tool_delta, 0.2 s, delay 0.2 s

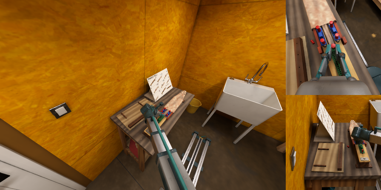R 172 679 574, 64 68 36, 49 0 -87, 11. Base. Camera 788, 0 62 79, 100 0 0

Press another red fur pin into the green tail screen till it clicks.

R494500506500500500489
